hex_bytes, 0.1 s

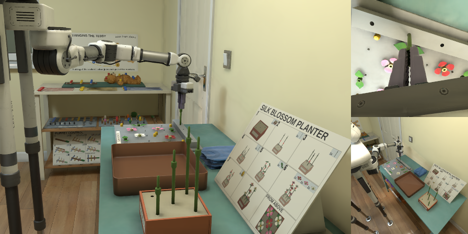R 37 334 1632, -1 100 0, 67 1 -74, 5. Base. Camera 466, 1 23 97, 100 -2 0

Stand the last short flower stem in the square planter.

80080079D800800800FFF800800800
